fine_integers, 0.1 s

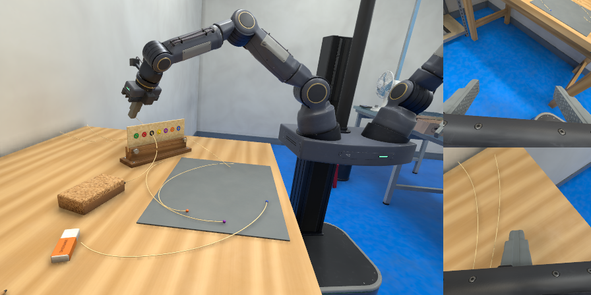R 98 -834 900, -34 -42 -84, -76 65 -2, 0. L 408 76 938, 32 -73 -60, -88 -46 10, 110. Camera 963 -636 1077, -94 12 -31, 11 99 7
9835,-83388,90048,10914,-23754,3420,0,40769,7627,93753,20961,-12035,9621,11000

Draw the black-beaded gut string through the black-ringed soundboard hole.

5346,-85455,90236,10734,-22467,4029,0,40775,7630,93739,20953,-12032,9634,11000
